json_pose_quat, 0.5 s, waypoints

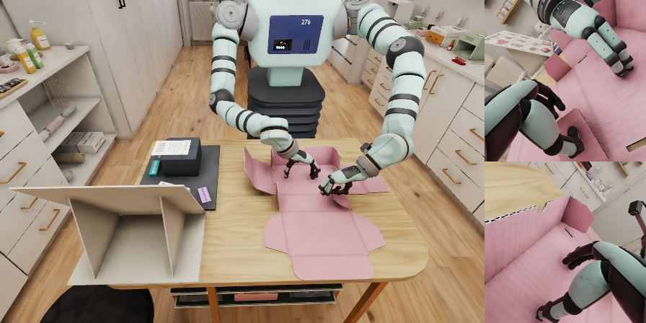R 489 -14 14, 1 1 -100, 0 100 1, 71, tips 14 -4 104, 18 79 105, 4 80 104. L 589 55 26, 3 -14 -99, -17 97 -14, 18, tips 14 -17 92, 14 -59 91, 5 -37 62. Base. Camera 1079 -215 565, -77 2 -64, 3 100 0
{"right": {"position": [0.489, -0.014, 0.014], "rotation": [0.007, -0.002, 1.000, 0.006], "gripper": 0.071, "thumb": [0.014, -0.004, 0.104], "index": [0.018, 0.079, 0.105], "middle": [0.004, 0.080, 0.104]}, "left": {"position": [0.589, 0.055, 0.026], "rotation": [0.007, -0.088, 0.994, -0.069], "gripper": 0.018, "thumb": [0.014, -0.017, 0.092], "index": [0.014, -0.059, 0.091], "middle": [0.005, -0.037, 0.062]}, "base": [0.000, 0.000, 0.000]}

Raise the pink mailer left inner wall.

{"right": {"position": [0.488, -0.016, 0.000], "rotation": [0.001, -0.002, 1.000, 0.001], "gripper": 0.068, "thumb": [0.013, 0.000, 0.104], "index": [0.018, 0.080, 0.105], "middle": [0.004, 0.079, 0.106]}, "left": {"position": [0.578, 0.127, 0.076], "rotation": [0.005, -0.090, 0.993, -0.072], "gripper": 0.029, "thumb": [0.012, -0.011, 0.091], "index": [0.013, -0.067, 0.092]}, "base": [0.000, 0.000, -0.001]}
